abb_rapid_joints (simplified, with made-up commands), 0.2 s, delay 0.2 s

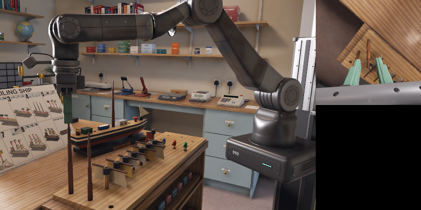R joints 9 60 35 0 85 7, 747 -169 239, 0 0 -100, -27 -96 0, 30. Torso joints 488. Base. Camera 927 534 403, -55 -82 -18, -83 55 3
MoveAbsJ [8.6,60.0,35.2,0.2,84.6,7.0], v10, fine, tool0;
g_MoveTo 29.8;
Set_torso [488.4];
Set_base [0.0,0.0,0.0];

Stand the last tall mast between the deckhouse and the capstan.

MoveAbsJ [8.6,60.8,36.4,0.2,82.7,7.0], v60, fine, tool0;
Set_base [0.2,0.0,0.0];
